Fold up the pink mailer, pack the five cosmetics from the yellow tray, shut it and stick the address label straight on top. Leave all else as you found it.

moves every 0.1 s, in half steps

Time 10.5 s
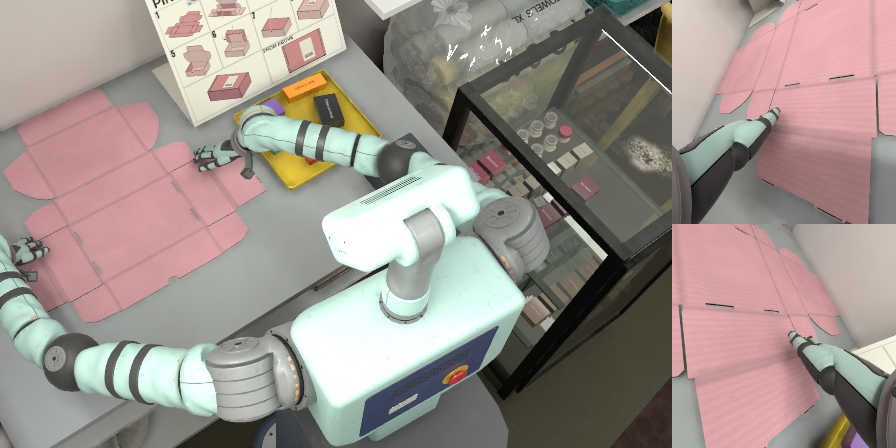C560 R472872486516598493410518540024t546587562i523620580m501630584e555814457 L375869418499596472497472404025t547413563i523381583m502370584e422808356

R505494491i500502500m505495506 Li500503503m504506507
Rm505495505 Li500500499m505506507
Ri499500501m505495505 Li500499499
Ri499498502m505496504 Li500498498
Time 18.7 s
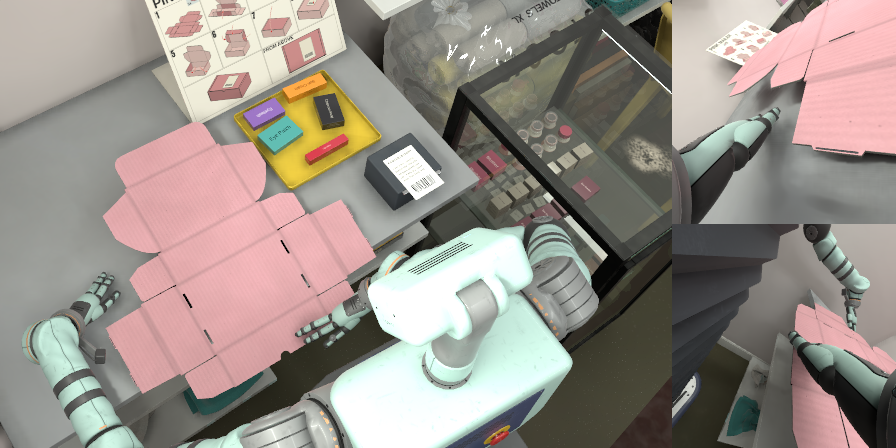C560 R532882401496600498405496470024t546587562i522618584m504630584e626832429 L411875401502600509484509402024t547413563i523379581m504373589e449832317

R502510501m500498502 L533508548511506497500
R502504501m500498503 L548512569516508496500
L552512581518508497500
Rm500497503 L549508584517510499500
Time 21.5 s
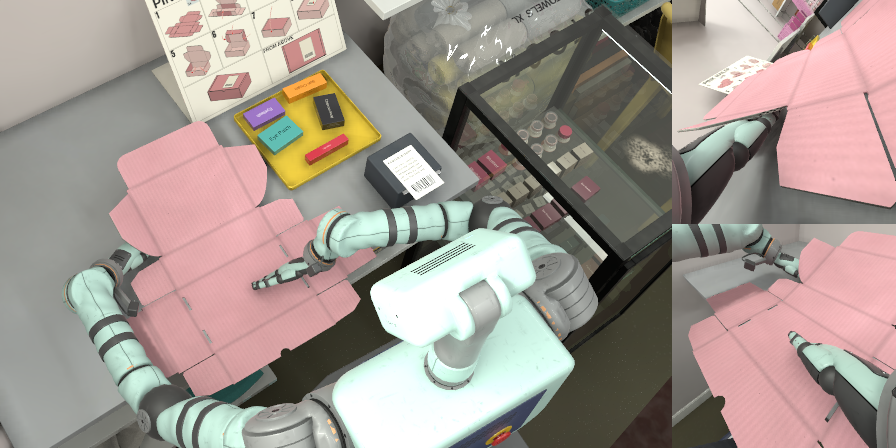C560 R505865407496575433421539548023t546587562i522618584m512629585e598827436 L427878433508596527469528409024t546413563i523379581m504373588e455832343

Rm491501499 Lt500499499
Rm490501499
Rm488501498 L501496503499504502500t501500500
Rm487501498 L504488508498512499500
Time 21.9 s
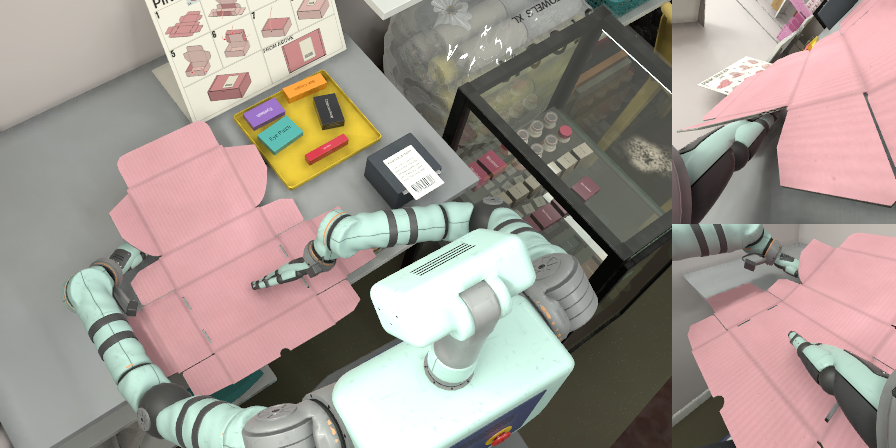C560 R504866407495575434421538549023t546587562i522618584m512629585e598827436 L427878433508596526468527409024t546412562i523379581m504373588e455831344

Rm486500498 L509478511498522499500
Rm485499499 L523468507497530501500t500500499
Ri500500499m485499499 L536464499495536503500t502500499
Rm485497501 L541464488493536502500
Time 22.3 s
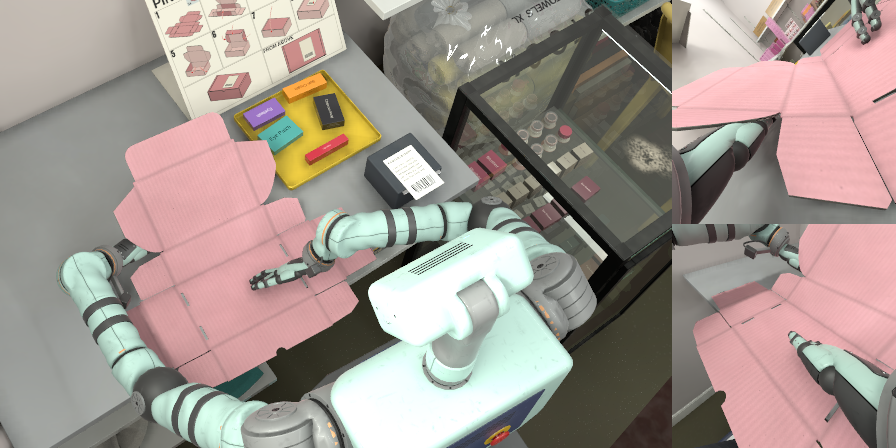C560 R504866407496575434421538548025t546587562i522618585m511632579e598827436 L433872434514597521447525419024t545412563i523379581m504373588e454827349

R503508497m485496503 L542466479492534504500
Ri500503496m484495505 L542468473493532508500
Rm483494506 L540470466498528514500t502501500
Rm481494506 L535474461504520516500
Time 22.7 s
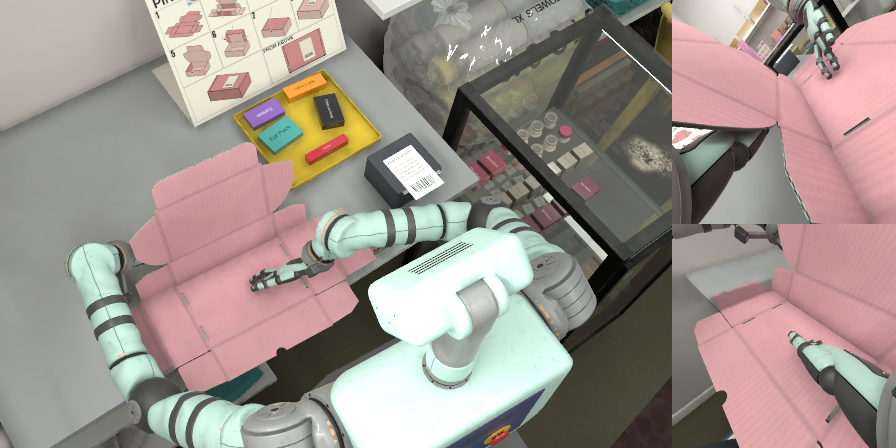C560 R504866407496575434421538547025t546587562i522618585m509632578e598827436 L441866428510598515429518432023t545412562i523379581m504373588e452828345

Rm481494507 L533476456508514515500t502501500e505530445
Rm481493508 L531488453505508510500t504502499
Rm481492509 L531500453503504505500
Rm480491509 L531512455502502501500t507502499
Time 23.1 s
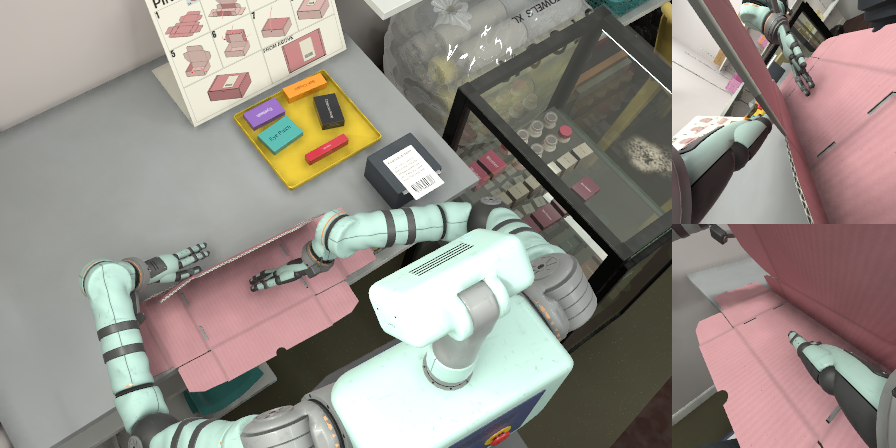C560 R504866407496575434420538547025t546587562i522618585m507633578e598827436 L447864418503598519425515436024t543412562i523379581m504373588e453834332

Rm480491510 L528518458t509503499
R506506502m479490510 L522518469
R508502502m479490510 L515516478t511503500m500498497
R509490505492500491500m478490508 L509512486t513504501
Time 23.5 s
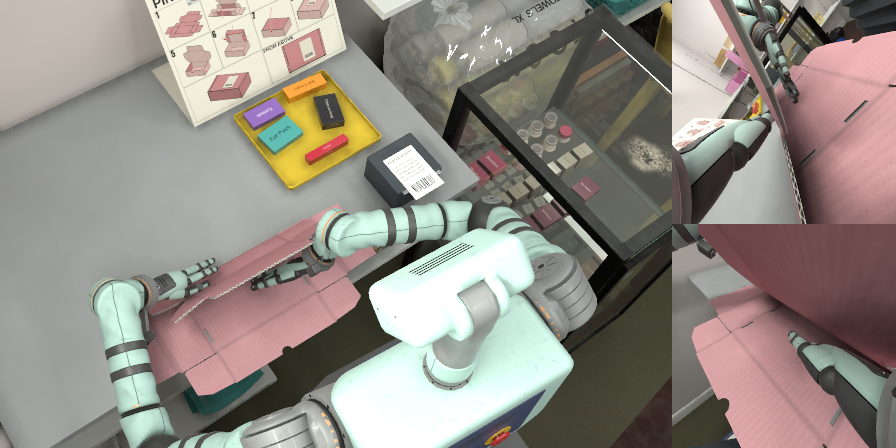C560 R504865407497575434420538547025t546587562i522618585m505632582e598827437 L451867412505598519425516436022t540411561i523379581m504373588e456838324

R515482511496496492500m479489509 L505510491
R530490520504484501500m484488509 L504506495
R543502530512472510500m491491507 L504506495
R555514538516462517500m497494505 L506504495t506504502
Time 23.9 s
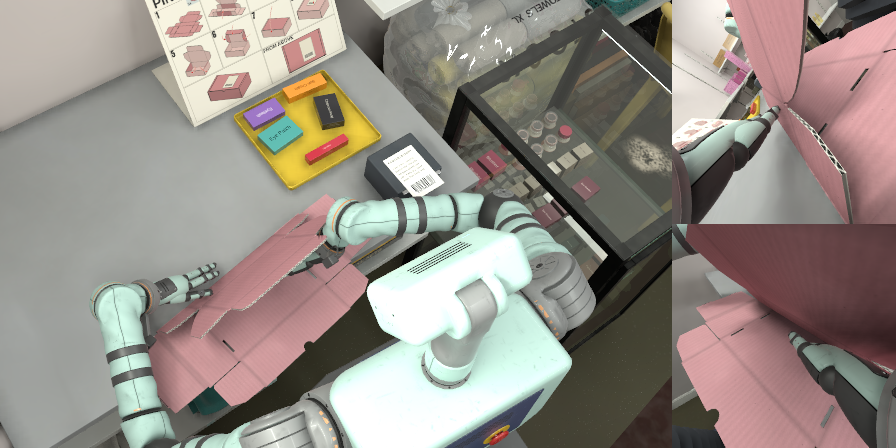C560 R509863411501578438413532538020t546587562i522618584m488622590e603825439 L452869411505598519425516436024t548413561i523379581m504373588e456838323

R560520542519458520500i501502497m500498502
R557524539519458520500m502496504e552506493 L503500497t503502502
R550526534517464518500m503501500e541510490 L504506495t503502501
R533532523512476510500m503498502 L505516489
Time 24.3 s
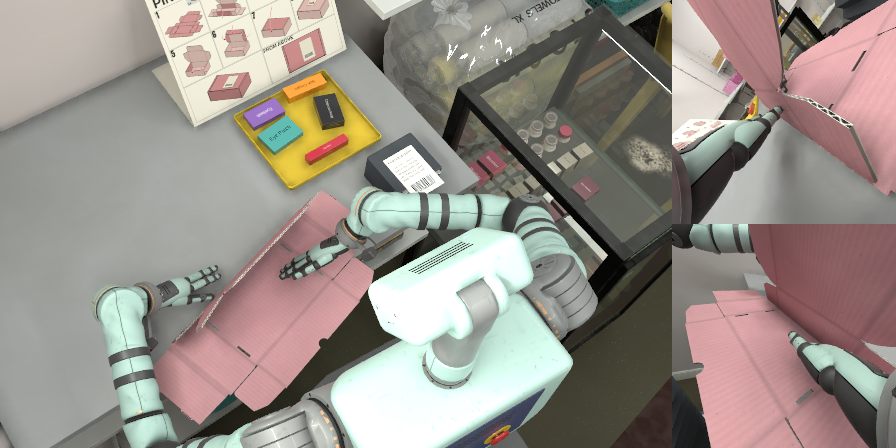C560 R522869421504587451401511511021t546587562i522618585m495624591e615826437 L453871410504598519425516436026t551415563i523379581m504373588e457839322

R518538510506488502500m501502498 L509524486t501500500
R508536502m499500499 L511530485t501500500
R503532499 L509534486t501500500
R499524497m496495505 L505536491
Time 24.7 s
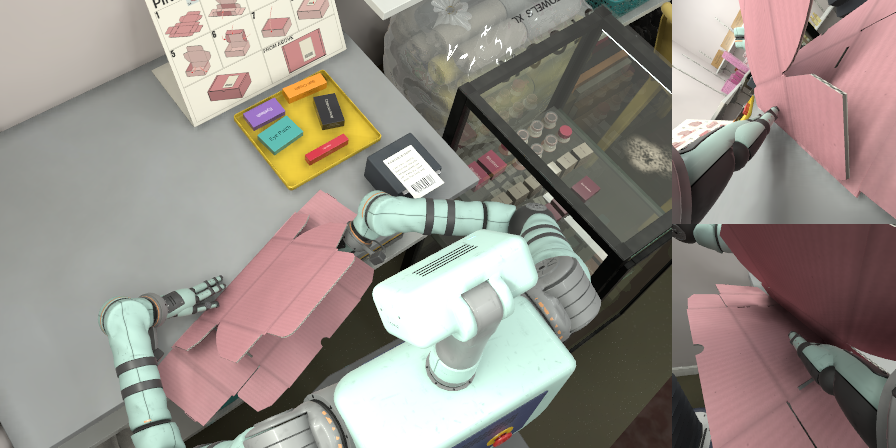C560 R524873422502589454401507509025t546587562i522618585m504632581e618829435 L455876407505598519425516436023t547412561i523379581m504373588e460841320

Rm494495506 L500534494
R497514497497498489500 L499528496t504504504
R497512497 L501520496t506506506
Rm492492509 Lt509507507
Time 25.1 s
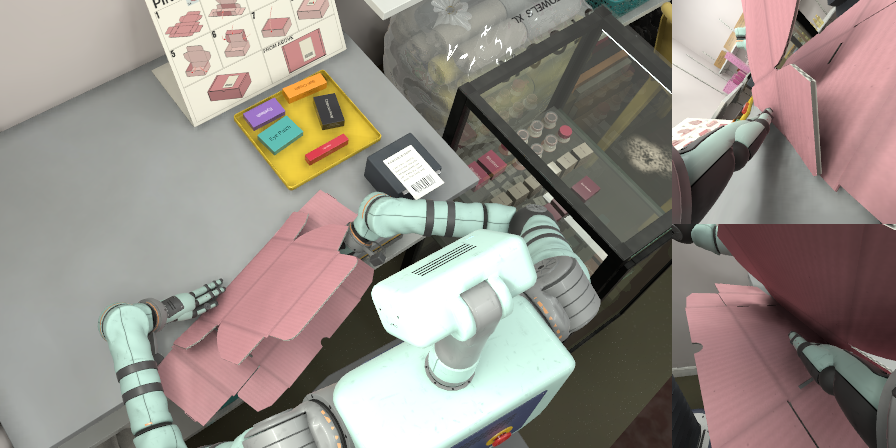C560 R523874422501589454401506510026t546587562i522618584m506634579e618829434 L455879406507598520426519436021t539408558i522379580m503372587e461842319

Rm491491510 L501514498t511508508
Rm491490511 Lt513509508
Rm491490511 Lt514508506i500501502m500499497
Rm490489512 Lt515509507m500498497
Rm490489512 Lt516510507m500498496
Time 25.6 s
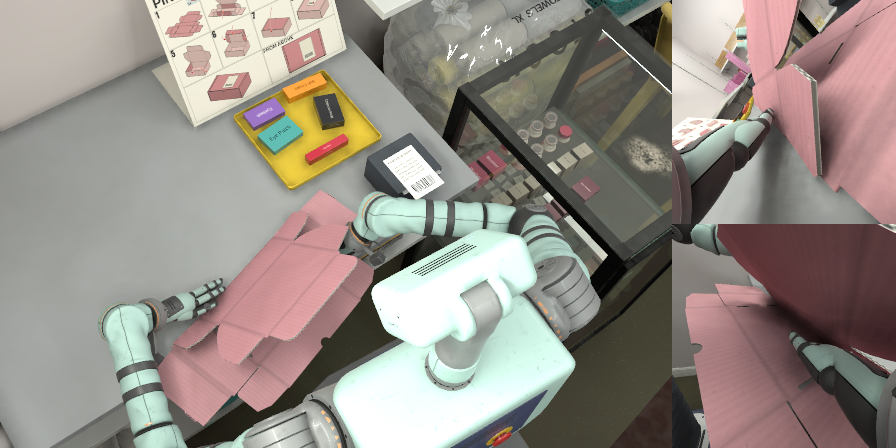C560 R523874422501589454401506510025t546587562i522618584m505633580e618829434 L455879406508598520426519436021t540409558i522379581m504372587e461842319

Rm490488513 L498512499t516510508i501503503m500498496
Rm489488513 L486502504t517511508i501504504m500498495
Rm489487514 L472490510t517512508i501503503m500499498e492492519
L451474516t513512508i500498498m500499498
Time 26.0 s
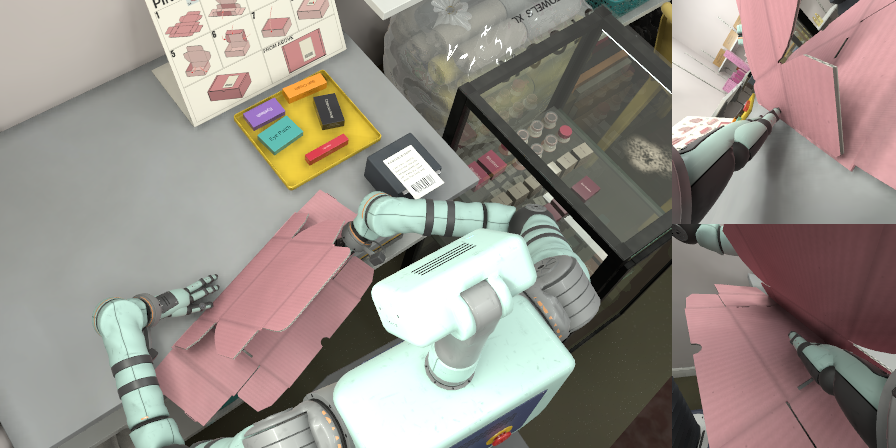C560 R523874422500589454401505510025t546587562i522618584m505632581e618829434 L451877408506598519425517436027t550416565i523382585m504371585e460841321

Rm489485515 L435460515500500506500t509510507m500500501
Rm488484516 L431452493495492503500t499499500m500500501
L440448463490482499500t494493495i500499498
Ri500502497m488484515 L455446428485470500500i500499498m500501500
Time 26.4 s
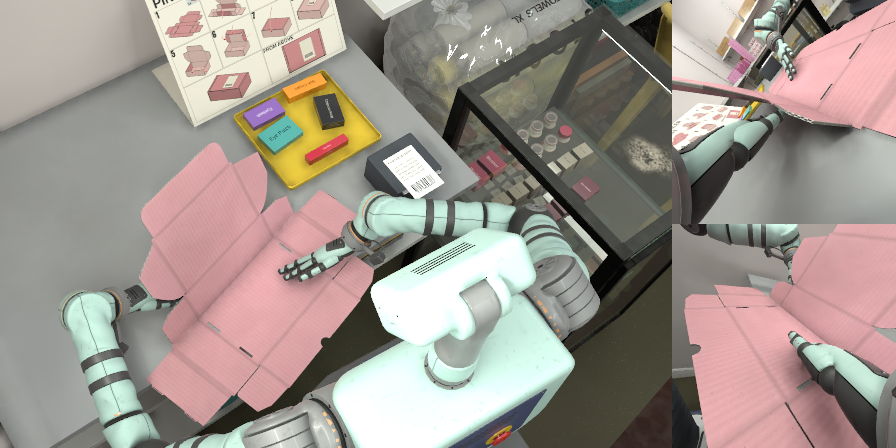C560 R523874422500589454401505510024t546587562i522618584m505631583e618829434 L437867403504599514432513428029t551417566i523380582m504371586e452834321

L474444402480460498500t496495496i500499499
Rm488484515 L498442393479460500500t496497498i499500500e487470387
Rm488484514 L520446395480464502500t497498499i500501501e497466388
L544454405479466502500i500501501e501460396
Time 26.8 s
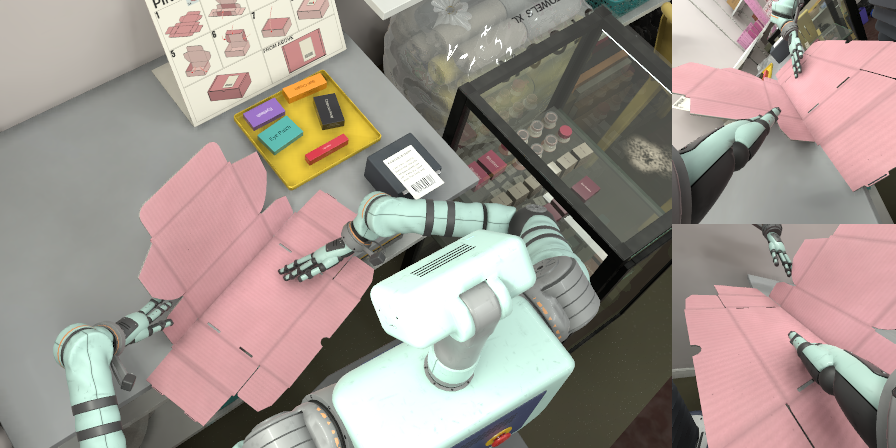C560 R523873422500589454401504510024t546587562i522618584m504631583e618829434 L439855380500600499456499410025t547413563i522380582m504371585e449828297

L567462420476468503500t501500499e502456413
Rm489483515 L588478446475470501500e496462446
Rm489482515 L599498472472472496500t501500500e486472485
L591524509471474491500t499500500e479494533
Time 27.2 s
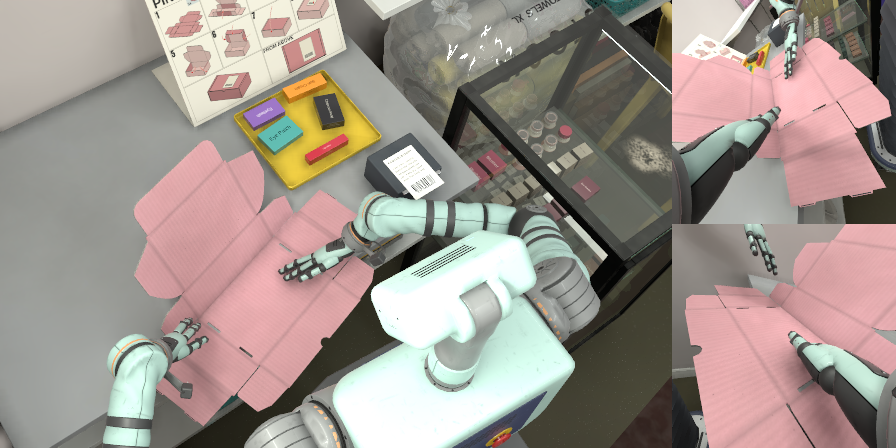C560 R523873422500589454401504510024t546587562i522618584m503631583e618829434 L458852369502598480478481404025t548413562i523379581m504371585e448820285

Rm489481516 L574540538474476488500e484516566
Rm490480516 L552538541481482488500t501500500e492526567
Rm490480516 L536530534488488492500t499499500
Rm490479516 L517516520495494496500
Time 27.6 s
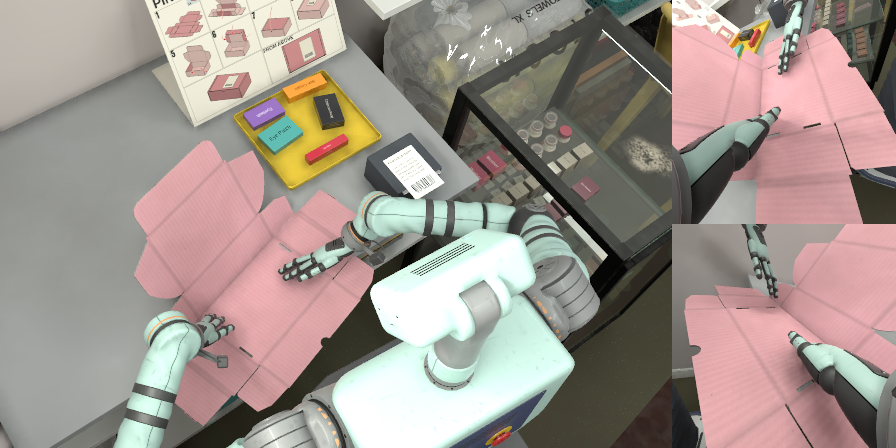C560 R523873422499589454401504509024t546587562i522618584m503630584e618829434 L469860377511594468488469406025t548413562i523379581m504371585e445824298

Rm490480516 Lt501500500
Rm490480516 L500498500501500498500
Rm490479517
L499502502
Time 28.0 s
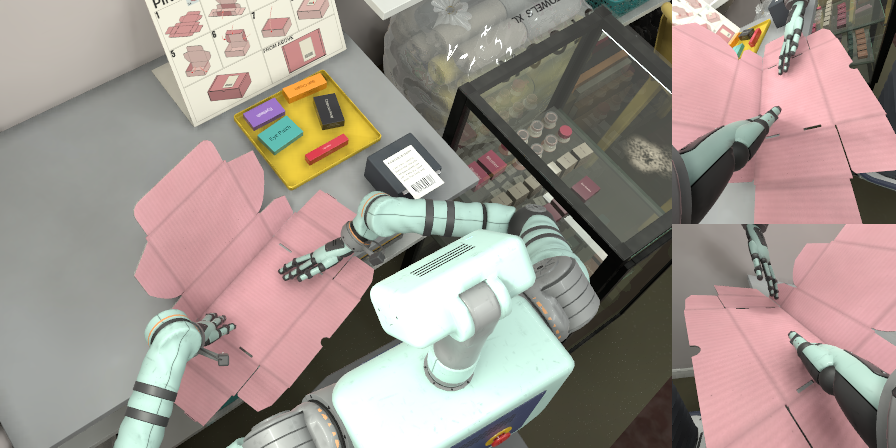C560 R523873422499589454401504509024t546587562i522618584m503630584e618829434 L469860377512594468488470406026t549413562i523379581m504371585e446825299

R503516497 L498514506t499500500
R503514497 L498528508
R503510497 L495540509t498499500
R503506497m491479517 L495542511
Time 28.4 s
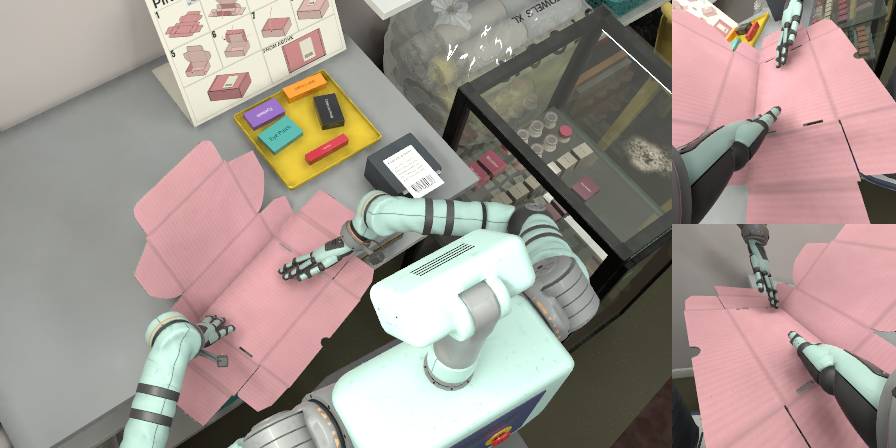C560 R522873422500589454401505509023t546587562i522618584m503629585e618829435 L469866378512594468488469406026t548413562i523379581m504371585e448828299

R503504497m491478517 L488530517t499500500
R505504497m492479517 L483518522t499500500m499503504e508514521
R502506501 L478514531e502512534
R501508504 L476510538m496504506
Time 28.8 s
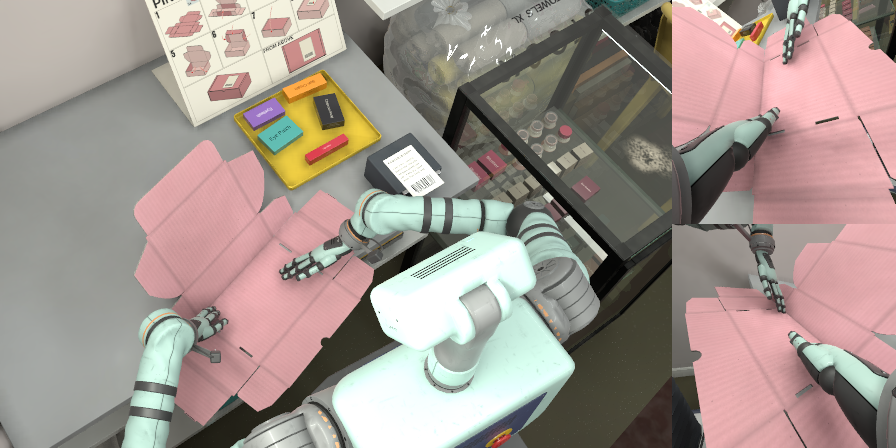C560 R522871422502589454401507509022t546587562i522618584m500627588e617828436 L465869383512595471487473405026t546413562i523379581m512369582e450831302

R498510506m495482514 L474510542m493503504
R499512504m495482514 L475510540m490502504
R499512502 L480508531m488502505
R498512499m496482514 L487508521m486503505
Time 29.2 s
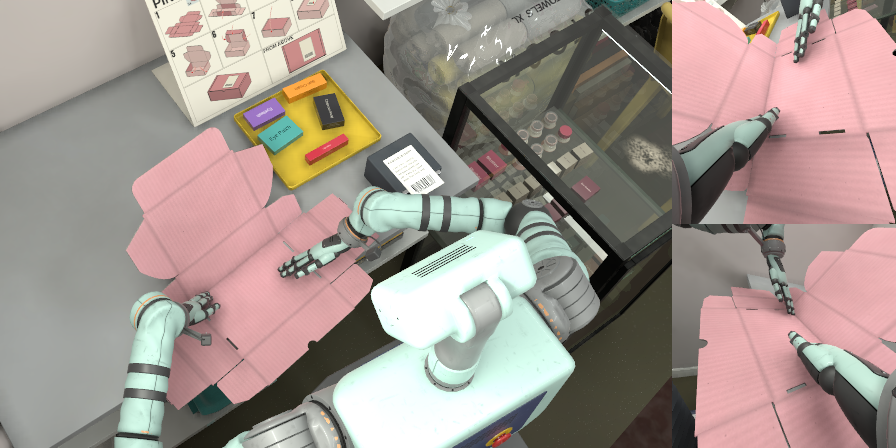C560 R521871423502589454401507509022t546587562i522619584m499626589e616828436 L461869391512595472486473405026t546413562i523380582m514369582e449831310

L492510512m485504505
Rm497483513 Lm484504505
Lm483503504
Rm498484513 Lm482502503
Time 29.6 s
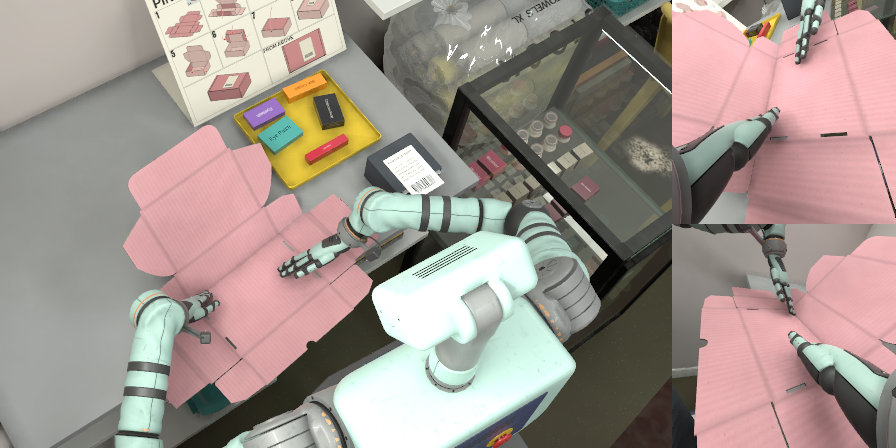C560 R521871423501589454401507510022t546587562i522619584m499626589e616828436 L461869392512595473486475404025t546413562i524380582m513371585e449831311

R503512499m498484512 L495512503m481502503
R503510499i500500499m499485512 L497510503m480503502
R504508499m499485512 L499506504m480503502
R506506502m500486511 L502502507m481504502
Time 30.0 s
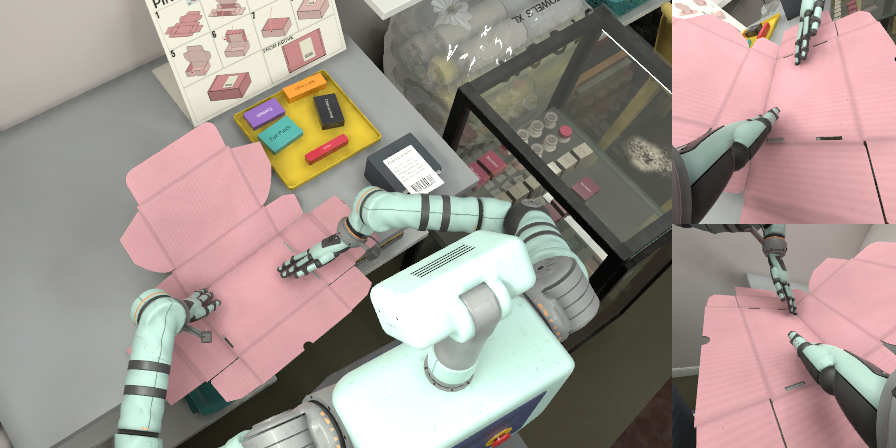C560 R521871423502588453401508509022t546587562i522617586m501627588e616828436 L461869393512595472486474404026t546413562i523380582m506369583e449831311

R508504502i500503496m500487511 L503500511m481506504
R510502503m500487510 L498502518m483507505
R510502503m499489509 L495504524m485506504
L493504521m487507504
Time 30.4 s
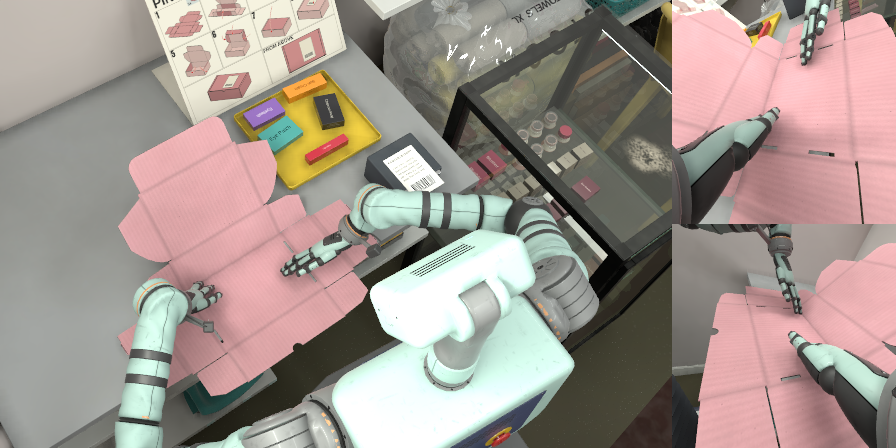C560 R522871424503588453401509509021t546587562i522618585m505624590e616827437 L461868396512595471486473405025t546413562i523380582m498370584e448831315

L495506515
Rm496491507 L496508507
Rm496492506 Lm492506505
Rm496493506 Lm493505505
Rm496493506 Lm494505505
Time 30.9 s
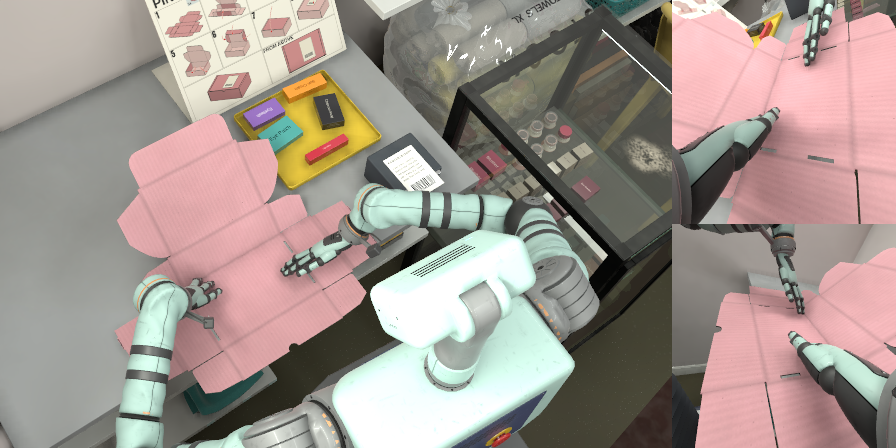C560 R523871424504588453401509509021t546587562i522618585m505625589e616827437 L461868398511595472486473405025t546413562i523380582m496372585e448831317

Rm496494505 L496504499m495505505
L496492492m496505506
R504498501m495495505 L491478482494498500500m497505506e489486495
R508480502499498496500 L467468465499502502500m500504505e486480471
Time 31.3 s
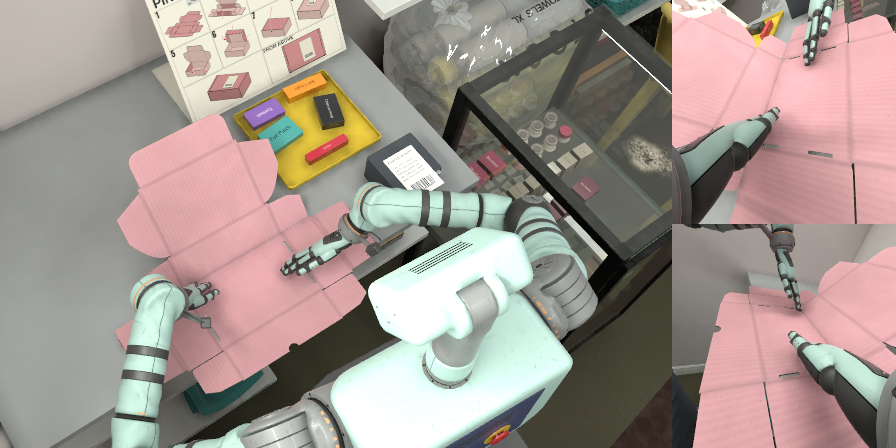C560 R523870425505588453401510508021t546587562i522618585m504624590e616826437 L459865396511595470486472405023t546413562i523380582m493375590e447830316

R516464509502494494500m494497504 L441464448506504502500m505500500e484474445
R538464526505484491500m498502498 L416472439511508504500m508497497e490476432
R559470546507472490500m502506494 L397486439517512505500m507496496e500482433
R570478557509466490500m504505495 L391500460521512507500m506496496e507498456
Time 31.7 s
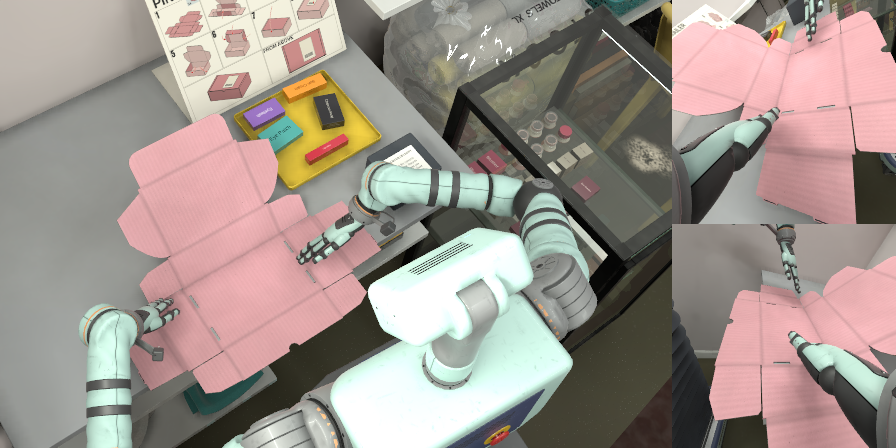C560 R532864432516589458401515494021t546587562i522618584m501625590e619819442 L439861384507598481480483404023t546413562i523380582m500376591e445825302

R573488560508466488500m503505495 L393512488525510508500m504496496e513514491
R563502553507470490500 L402526526529510507500e515528534
R546518539506478494500 L420536563532512506500m501497496e514532571
R527536521504488495500 L450534593529514501500m500497496e508526601
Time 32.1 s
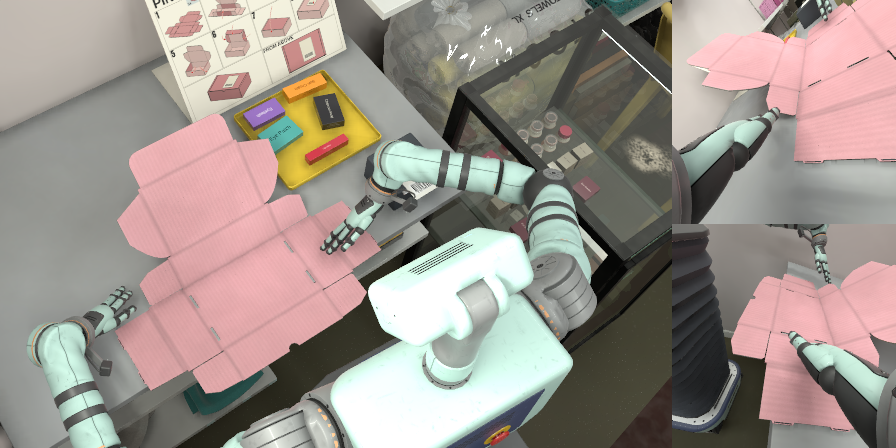C560 R544866443529590467405522477023t546587562i522618584m503629586e623813444 L419868393504600503472504404024t546413562i523380582m504373588e448830307

R511544505 L478524612526516498500m500498497e507514619
R504540499 L499518617522516496500
R505534497m498499501 L520512613520514496500
R503524497m496497505 L542508601515512498500
